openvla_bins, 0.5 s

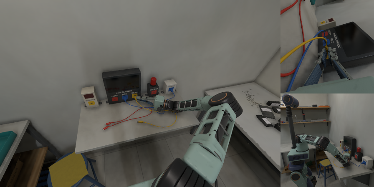R -10 39 891, -96 -19 22, -1 -75 -67, 8. Base. Camera 682, 0 -74 -67

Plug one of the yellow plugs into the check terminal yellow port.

124 123 136 129 130 129 0 128 128 128
